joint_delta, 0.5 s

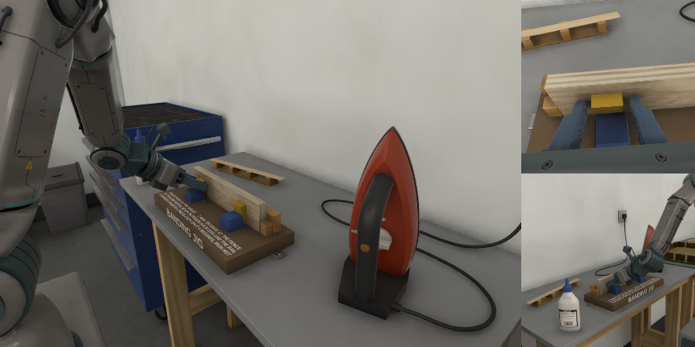R joints 9 19 61 140 -109 56 -43, 470 224 70, 83 -1 -56, -1 -100 1, 46. Torso joints 400. Base. Camera 158 -468 364, 56 75 -34, 80 -60 -2

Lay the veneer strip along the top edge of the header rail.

R547430542493563441456500
